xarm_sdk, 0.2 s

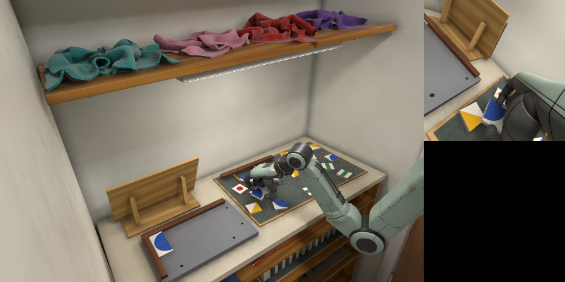R 517 275 66, 6 1 -100, 94 33 6, 27, tips 22 25 129, 22 88 131, 8 54 76, -14 51 68. Camera -152 783 769, 79 -38 -48, -46 -89 -6
arm.set_servo_cartesian([516.9, 275.1, 66.0, 176.8, 0.7, 109.0])
arm.set_gripper_position(201)
arm.move_thumb(21.7, 24.7, 128.8)
arm.move_index(22.0, 88.1, 130.5)
arm.move_middle(7.8, 54.1, 76.0)
arm.move_ring(-13.7, 51.0, 68.1)

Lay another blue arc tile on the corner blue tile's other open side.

arm.set_servo_cartesian([522.4, 336.8, 65.9, 175.3, 0.3, 122.0])
arm.set_gripper_position(87)
arm.move_thumb(21.8, 31.2, 127.8)
arm.move_index(22.9, 80.5, 128.6)
arm.move_middle(7.8, 53.9, 76.4)
arm.move_ring(-13.6, 50.5, 68.8)
